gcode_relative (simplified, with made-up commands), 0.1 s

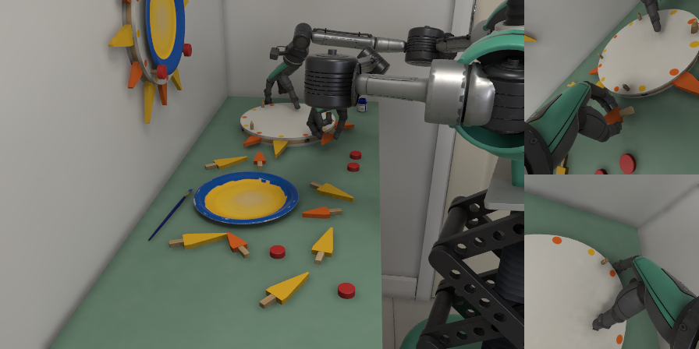R 698 -266 34, -19 5 -98, 94 -28 -20, 96, tips 16 -12 123, 24 106 124, 7 106 125, -10 40 66, -21 39 60. L 481 -88 47, -1 -1 -100, -99 -17 1, 24, tips 15 -27 124, 24 -67 125, 7 -67 125, -10 -43 56, -22 -41 51. Base. Camera 18 1131 603, 42 -78 -46, -89 -46 -3

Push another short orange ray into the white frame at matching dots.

T2 G91 G1 X1.1 Y2.5 Z0.2 A0.0 B0.0 C4.0 S9.6
